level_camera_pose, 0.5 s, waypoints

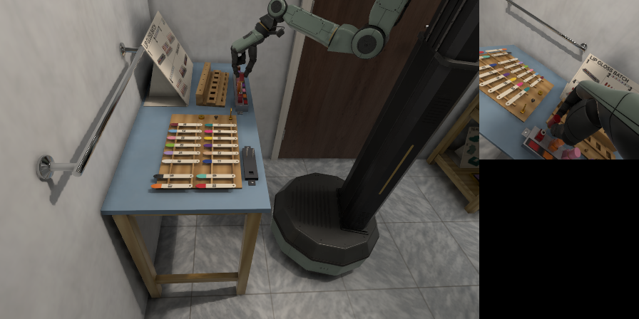R 40 494 1016, -1 99 -12, -99 -3 -15, 3, tips 19 42 148, 21 74 150, 9 54 76, -13 52 68. Base. Camera 1415, 4 69 72, 100 -6 0
R510624504499599488401497485003t500500500i500500500m500500500r500500500 B500500500

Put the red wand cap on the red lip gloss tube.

R510625504498599488400498494000t502512496i502488496m500501500
